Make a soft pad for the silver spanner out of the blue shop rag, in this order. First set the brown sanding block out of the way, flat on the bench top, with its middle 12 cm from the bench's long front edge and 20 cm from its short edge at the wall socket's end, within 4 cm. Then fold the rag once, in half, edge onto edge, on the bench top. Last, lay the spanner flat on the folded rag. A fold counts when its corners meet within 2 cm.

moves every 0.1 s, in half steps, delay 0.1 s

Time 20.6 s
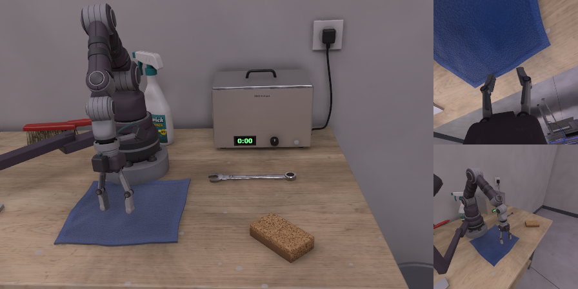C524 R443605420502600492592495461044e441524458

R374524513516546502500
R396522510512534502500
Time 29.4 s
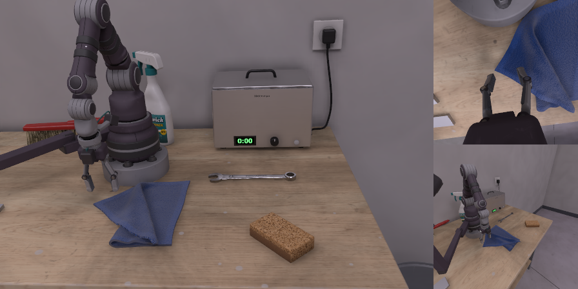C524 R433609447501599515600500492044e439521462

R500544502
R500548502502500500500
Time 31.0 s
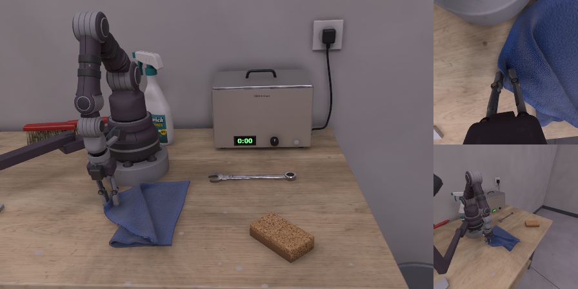C524 R437618447502599516600500492009e439526456

R506504500
hold
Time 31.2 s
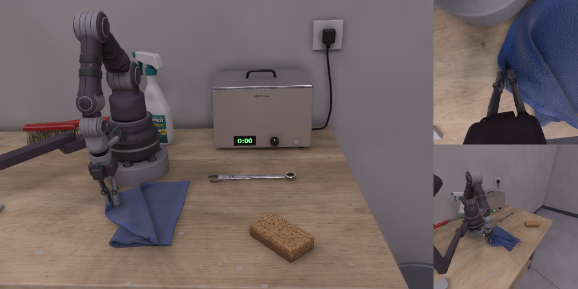C524 R437618447501599516600500492005e439526456

hold
hold
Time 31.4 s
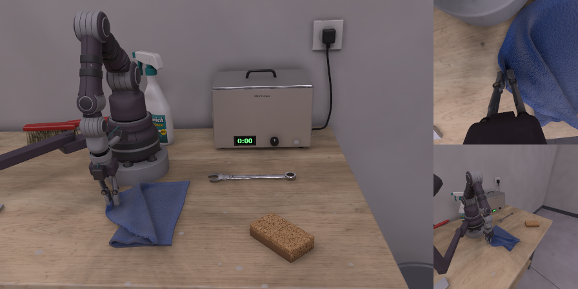C524 R438618447501599516600500492005e440526456

R506492502502494500490
R510478504502488500500
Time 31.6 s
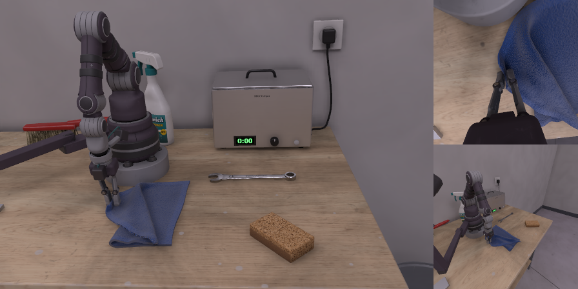C524 R438618447501599516600500492005e440526456

R522456510504476502500
R536434517504468502500
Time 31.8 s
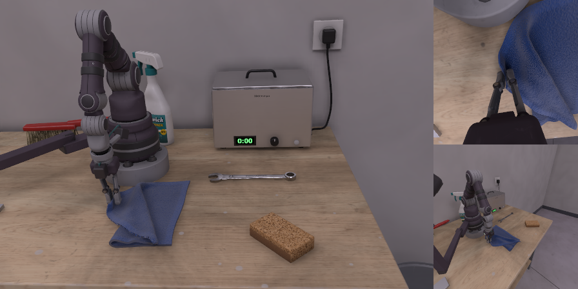C524 R439615448500599517600500497004e441524457

R555422525506460502500
R571422532506458500500
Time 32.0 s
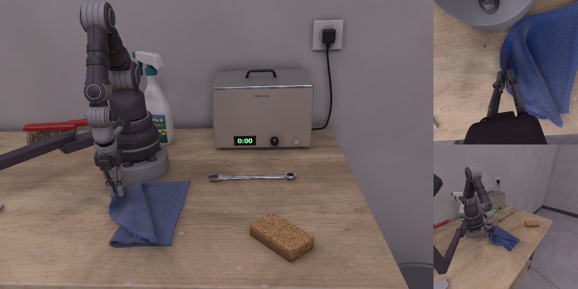C524 R442610449498598517600501506004e443520462

R585434540508456502500
R593450542508454502500
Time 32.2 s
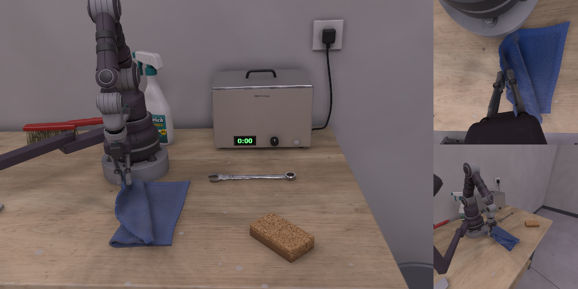C524 R448604452496598519598501517004e446517468

R595474544508452502500
R593498542508450502500
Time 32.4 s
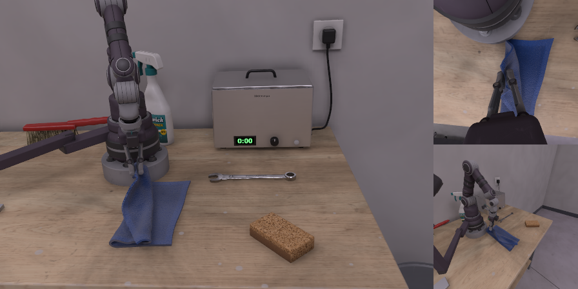C524 R455601455492598520596502529004e448516471

R585526536508450500500
R573546530508450500500
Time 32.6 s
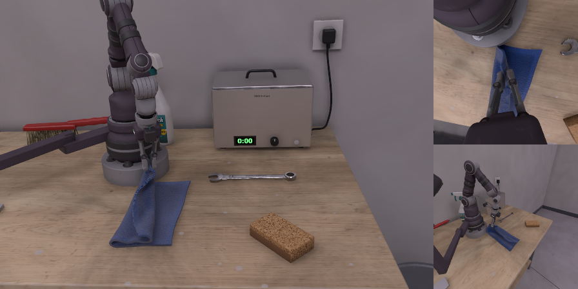C524 R462602458489597520591502541004e451517470

R556558523506454500500
R540562517506460500500
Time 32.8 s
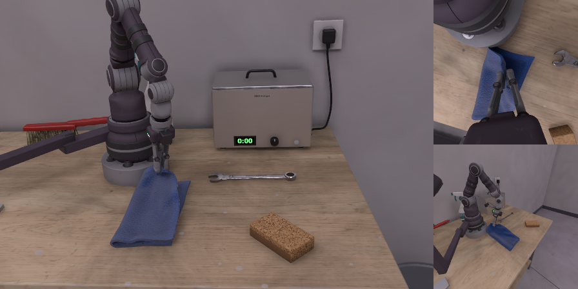C524 R467606460486597521585501553004e455519467

R524554511504468500500
R514542506504476500540
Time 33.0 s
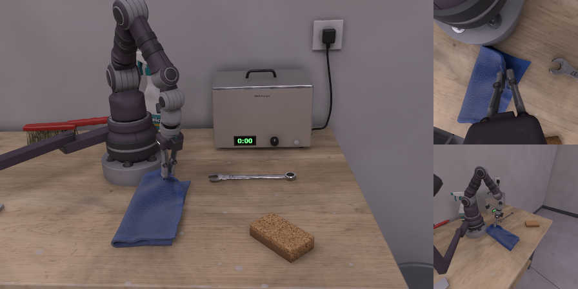C524 R469611461484596521580500560004e459523464

R508526502502486500540
R504512500500492500540
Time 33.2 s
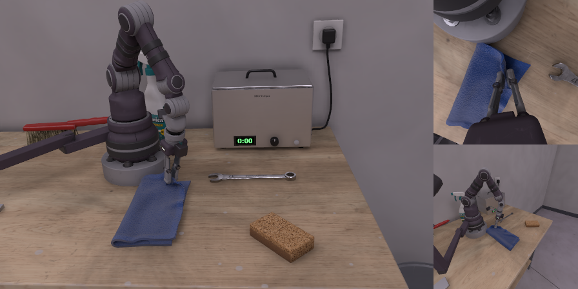C524 R470613461483596521577500564010e461525462

R502504500500498500540
R500502500500500500540
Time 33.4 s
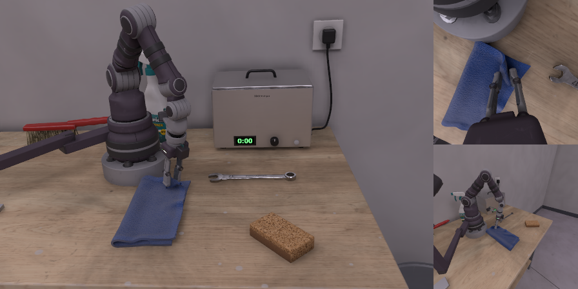C524 R470614461482596521576500565024e461525462

R500500500500500500540
R500500500500500500535
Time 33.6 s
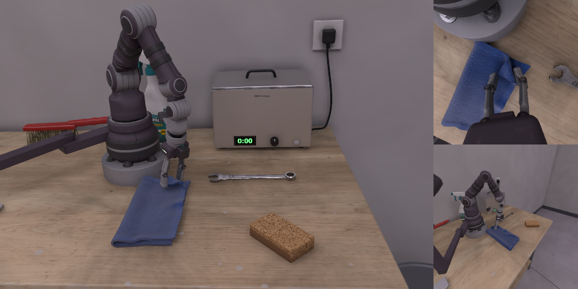C524 R470614461482596521576500565042e461525462

hold
hold
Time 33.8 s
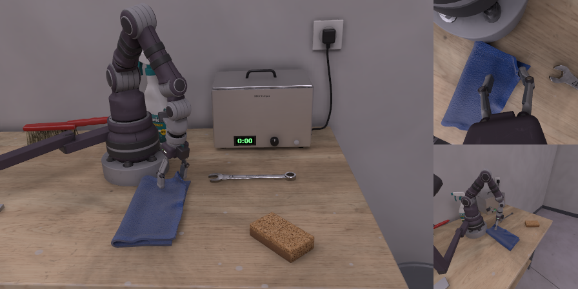C524 R470614461482596521576500565060e461525462

hold
hold
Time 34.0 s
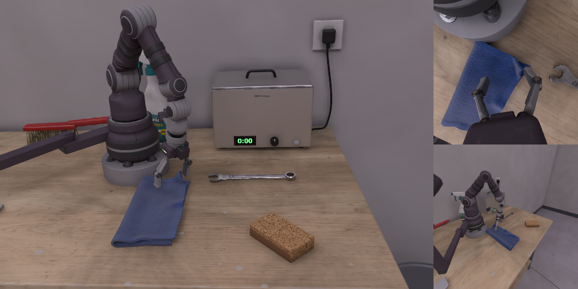C524 R470614461482596521576500565068e461525462

hold
R502504500
R504508504
R512514510
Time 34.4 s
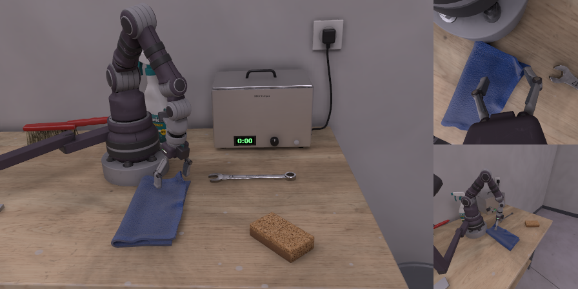C524 R470614461482596521576500565068e461525462

R522518518
R535516529
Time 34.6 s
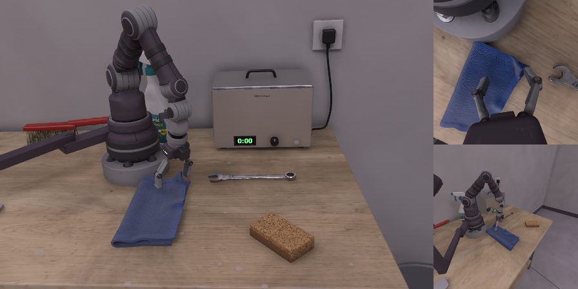C524 R471615462482596521576500565068e463526461

R547512539
R557506547
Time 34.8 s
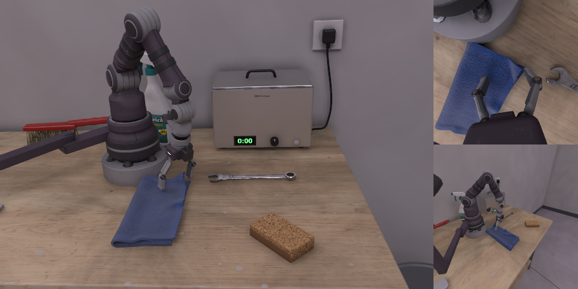C524 R474617465482596521576500565068e465528461

R563500551
R559488549
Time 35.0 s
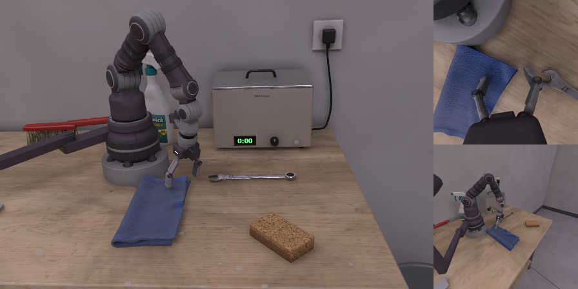C524 R479617469482596520576500565068e467528463

R551478543
R535472531
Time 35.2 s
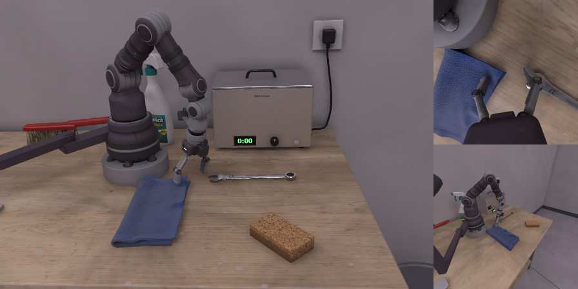C524 R483616473482596520576500565068e469528464

R524472519
R512480510
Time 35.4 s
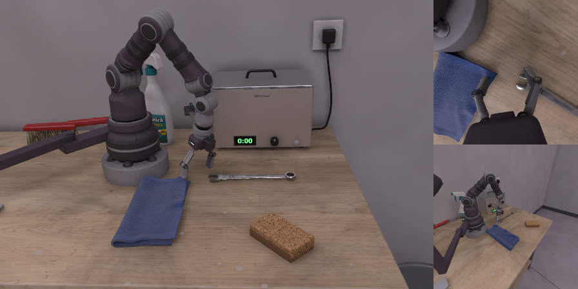C524 R485614474482596520576500565068e469527466

hold
hold
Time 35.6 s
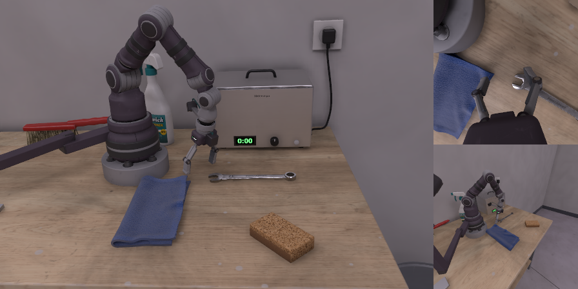C524 R486612475482596520576500565068e469527466

hold
hold
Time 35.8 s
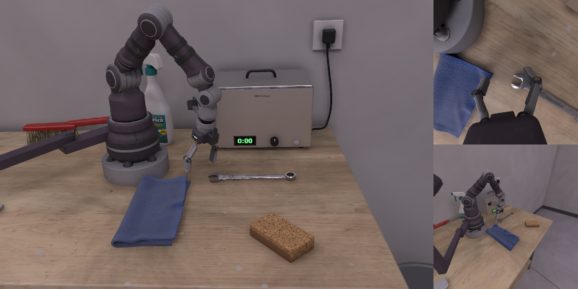C524 R486612475482596521576500565068e469526466

R504494500498496498472
R508488500498490496500
R518478498496478494500
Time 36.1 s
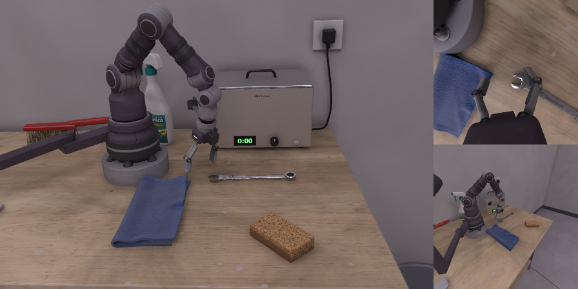C524 R486612475483596520575500566068e469526467

R528470497496468490500
R540468495494460488500
